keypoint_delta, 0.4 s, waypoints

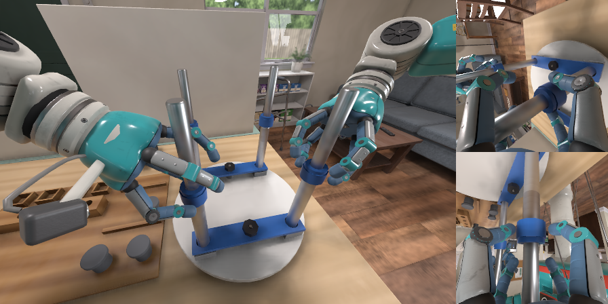R 139 158 183, -56 66 -51, 14 -53 -84, 64, tips 0 -39 123, 39 0 123, 0 38 123, -38 0 123. L -38 158 148, 75 65 10, -36 53 -76, 64, tips 0 39 123, 38 0 123, 0 -38 123, -39 0 123. Base. Head -8 36. Camera 1171, 0 59 81, 100 0 0

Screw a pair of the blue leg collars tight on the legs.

R474500518532500448587501468t500499500i500500500m500500500r500500500 L512501468504497574441502580t500501500i500500500m500500500r500500500
